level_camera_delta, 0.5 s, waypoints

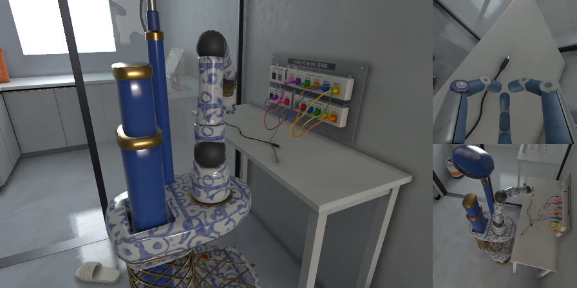R 39 381 1328, -6 80 60, 82 -31 49, 14, tips 0 -15 132, 13 7 133, -13 7 133. Base. Camera 443, 0 39 92, 100 1 0

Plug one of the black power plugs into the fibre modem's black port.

R493507505502496500501t500500500i500500500m500500500 B500500500
